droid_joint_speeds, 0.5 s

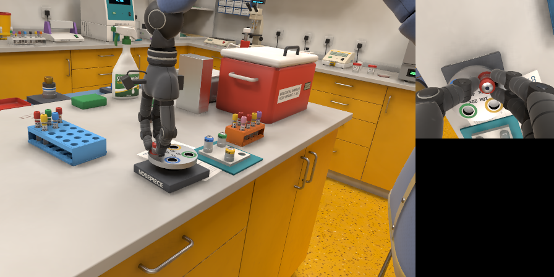R joints 131 10 -129 113 -47 27 -134, 664 30 79, -1 0 -100, 79 -61 0, 15, tips 0 -19 177, 15 18 178, -15 20 178. Torso joints 617. Base. Camera 298 658 380, 34 -87 -36, -91 -40 10

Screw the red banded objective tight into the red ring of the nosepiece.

[-0.12, 0.08, 0.17, -0.03, -0.23, -0.04, 1.47, 1.00, 0.000, 0.026, -0.013, 0.000, -0.015, -0.008, 0.000, -0.022, -0.009, 0.000, 0.000, 0.000, 0.000]
